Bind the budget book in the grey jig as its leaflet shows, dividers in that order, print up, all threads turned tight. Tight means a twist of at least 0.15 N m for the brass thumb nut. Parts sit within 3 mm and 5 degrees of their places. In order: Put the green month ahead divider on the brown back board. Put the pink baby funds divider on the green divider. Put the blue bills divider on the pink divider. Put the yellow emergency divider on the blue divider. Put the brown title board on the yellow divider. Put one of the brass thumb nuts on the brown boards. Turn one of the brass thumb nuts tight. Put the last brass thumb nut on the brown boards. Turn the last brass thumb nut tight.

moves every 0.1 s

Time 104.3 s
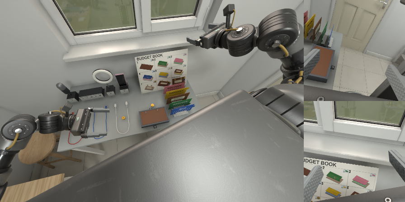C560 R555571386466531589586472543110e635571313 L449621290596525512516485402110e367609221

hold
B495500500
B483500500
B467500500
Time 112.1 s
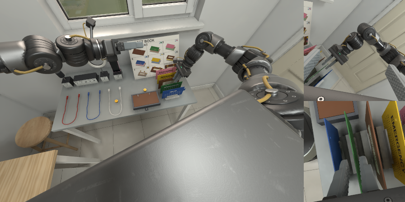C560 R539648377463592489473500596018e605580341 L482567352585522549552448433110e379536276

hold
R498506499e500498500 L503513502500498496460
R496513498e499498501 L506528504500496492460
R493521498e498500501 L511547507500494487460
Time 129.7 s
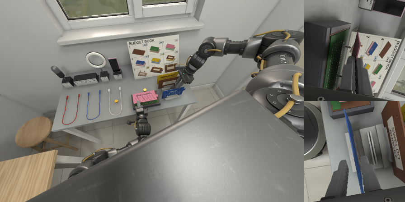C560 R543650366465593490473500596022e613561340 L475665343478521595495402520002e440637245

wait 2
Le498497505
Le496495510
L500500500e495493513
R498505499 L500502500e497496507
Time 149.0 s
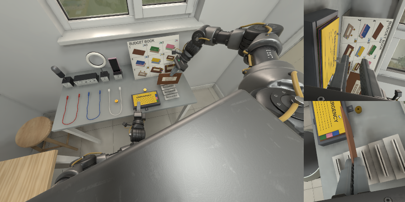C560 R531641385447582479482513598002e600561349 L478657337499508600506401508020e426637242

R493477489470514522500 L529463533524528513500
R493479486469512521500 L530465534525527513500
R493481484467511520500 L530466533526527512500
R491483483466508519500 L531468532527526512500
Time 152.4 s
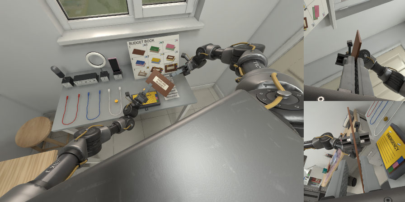C560 R532630373413516454482577561022e599576346 L497636358556463574519419444003e432622267

R544498523 L476529484478480491500e473512480
R534500518 L472534480474476489500
R519501510 L471535479473474488500
L471534480474472487500
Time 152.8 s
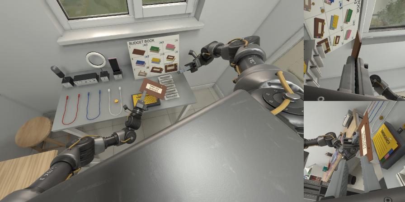C560 R543630379413517454482577562022e595572349 L487648351526485595518404480003e423627258

L473532480476471486500
L474530481477470486500
R500500500 L477528483479470487500
L481525486482474489500
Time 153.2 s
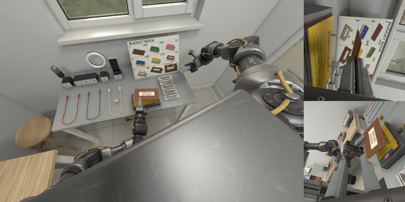C560 R543630379413517454482577562022e595572350 L478658345492509599504401510003e432635247

L488521491489483493500
L494516496495491496500e516501499
L498510499e507498504
L499505501e501497506
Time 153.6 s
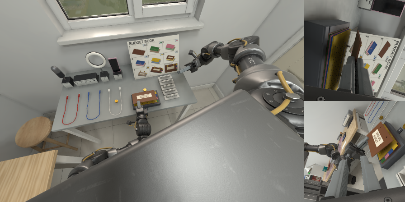C560 R543630379413517454482577562022e595572350 L475665342478520595495402520003e440636246

hold
hold
hold
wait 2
Le499498504
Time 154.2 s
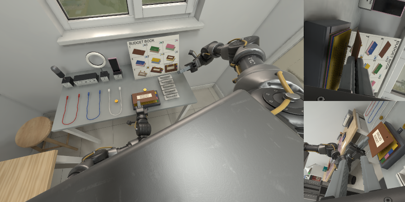C560 R543630379413517454482577562022e595572350 L475665342478520595495402520003e440636246

Le497495509
Le496493512
L499500500
L499502499
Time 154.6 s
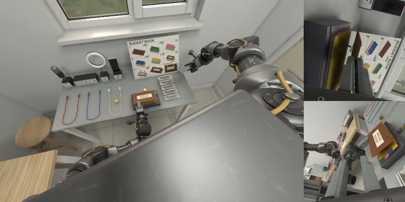C560 R543630379413517454482577562022e594572350 L475665342478520595495402520003e439634250

L499504499
L500506499e503504493
L500507500
R500500500 L500506499
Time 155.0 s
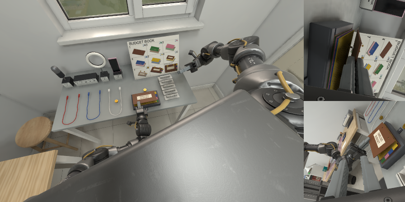C560 R543630379413517454482577562022e595572350 L475667342478520595495402520003e440635248

L500504499
Le499498503
L500500500
hold
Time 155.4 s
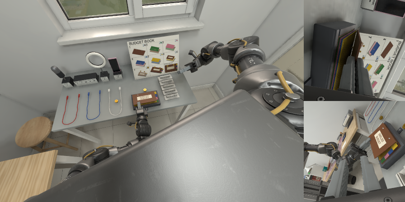C560 R543630379413517454482577562022e594572350 L475668342478520595495402520003e440635249

hold
L500500500500500500519
hold
hold
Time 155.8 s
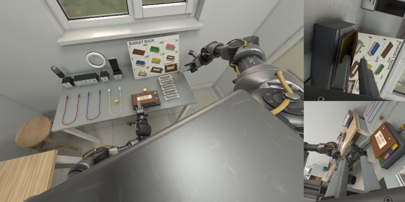C560 R543630379413517454482577562022e594572350 L475668342478520595495402520015e440635249

hold
L500500498
L500500493500501500500
L499500487500502500500e491506488
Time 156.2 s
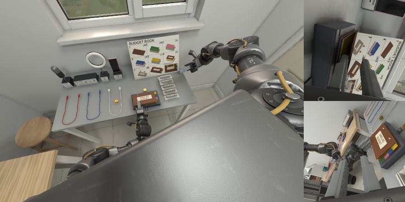C560 R543630379413517454482577562022e594572350 L475668341478520595495402520022e439635248

L499500482500504500500e488509481
L499497479500504500500e487510477
L499484480500504500500e485509477
L500469482500503500500e487508476
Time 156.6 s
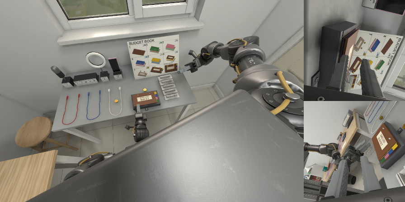C560 R543630379413517454482577562022e595572350 L475667334483521596496402521022e435638241

L500455490e494507478
L500452497e503507481
L499466501e506505488
hold
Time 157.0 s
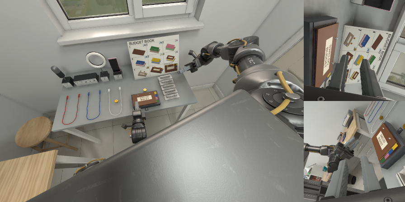C560 R543630379413517454482577562022e594572350 L475652332484521596496402521022e434641234

hold
hold
hold
B500500506
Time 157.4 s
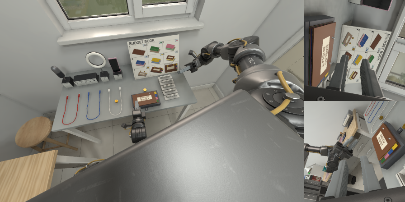C560 R543630379413517454482577562022e595572350 L475650332484521597496402520022e434641233

B500500521
R498500500 L499500500 B500500540
B500500554
L497500499 B500500558
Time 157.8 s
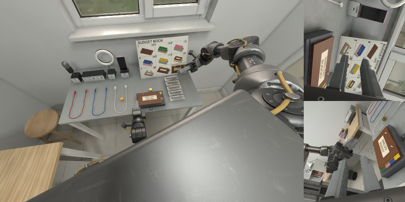C560 R543630379413516454482577562022e594572350 L474650332484521597497402520022e434641233

B500500552
B500500538
B500500519
L502500500
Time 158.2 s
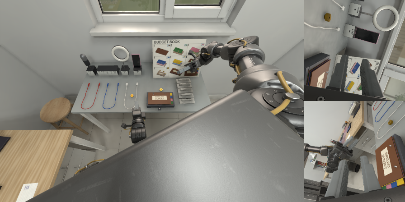C560 R543630379413517453482577562022e594572350 L475650332484521597496402520022e435641233

R503500500 L502500501
hold
hold
hold
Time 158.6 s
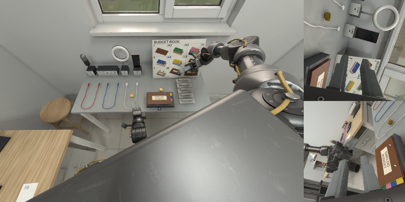C560 R543630379413517454482577562022e594572350 L475650332484521597496402520022e434641233

R488506497502500496516 L485503492489501498500e490503488
R474513495504501490500 L470506484477503496500e478503482
R455522491506501483500 L459507476470504494500e470501484
R443527488508501478500 L461506475471504495500e477499490
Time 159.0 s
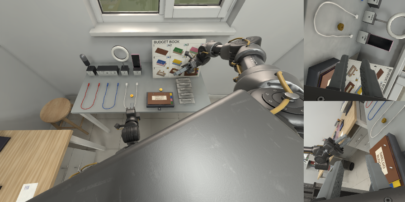C560 R535635378415528455491576565038e595572349 L466652327488543590493410542022e428642228

R436531487509501475500 L475504483481503496500e488500494
R438532490510502475500 L490502493
R438533491511503474500 L499501499498500500500
R437532492512503473500e465505513
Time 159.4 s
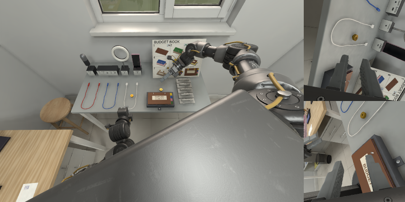C560 R511647373428558462515566574038e592578349 L460653322492558581491418557022e424642227

R436532492512503472500
R437532493513504472500
R439533493513504472500
R440532493514504471500
